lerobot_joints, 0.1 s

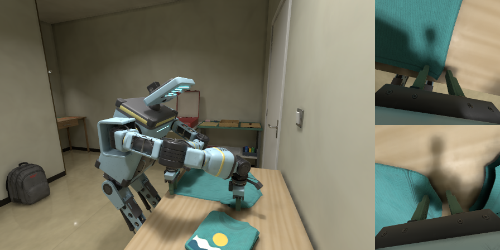R joints 118 24 -110 67 -77 67 -139, 621 -162 807, 1 11 -99, -1 -99 -11, 42. L joints 95 -11 -93 101 70 -97 111, 275 -125 802, -1 5 -100, 0 -100 -5, 42. Torso joints 390. Base. Camera 630 -933 1346, -31 93 -20, 95 31 -2
{"right_j1.pos": 117.9, "right_j2.pos": 23.7, "right_j3.pos": -110.3, "right_j4.pos": 67.2, "right_j5.pos": -77.1, "right_j6.pos": 66.7, "right_j7.pos": -139.0, "right_grip.pos": 38, "left_j1.pos": 95.2, "left_j2.pos": -10.6, "left_j3.pos": -93.4, "left_j4.pos": 100.9, "left_j5.pos": 69.5, "left_j6.pos": -97.4, "left_j7.pos": 111.1, "left_grip.pos": 38, "t1.pos": 389.6, "forward.pos": 0.0, "left.pos": 0.0, "turn_left.pos": 0.0}

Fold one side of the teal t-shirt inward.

{"right_j1.pos": 117.6, "right_j2.pos": 23.4, "right_j3.pos": -110.3, "right_j4.pos": 66.9, "right_j5.pos": -77.2, "right_j6.pos": 66.4, "right_j7.pos": -139.0, "right_grip.pos": 38, "left_j1.pos": 94.9, "left_j2.pos": -10.6, "left_j3.pos": -93.7, "left_j4.pos": 100.7, "left_j5.pos": 69.2, "left_j6.pos": -97.2, "left_j7.pos": 111.0, "left_grip.pos": 38, "t1.pos": 389.5, "forward.pos": 0.0, "left.pos": 0.0, "turn_left.pos": 0.0}
